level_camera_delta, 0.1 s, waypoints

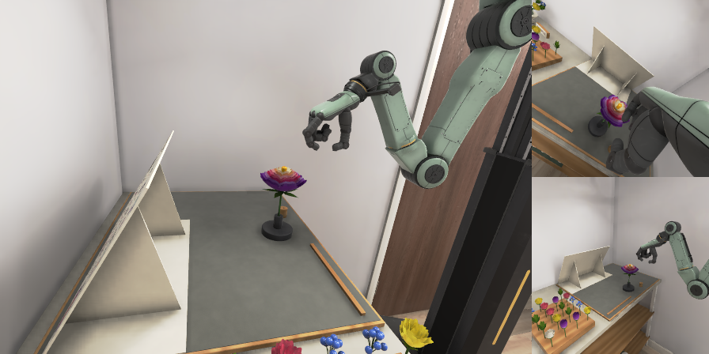R 174 135 697, -1 100 0, -97 -1 -25, 24, tips 22 27 129, 22 86 131, 8 53 89, -13 49 80. Base. Camera 391, 3 31 95, 100 -9 0

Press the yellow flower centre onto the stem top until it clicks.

R503499500500500499501t500500500i500500500m500500500r500500499 B500500500
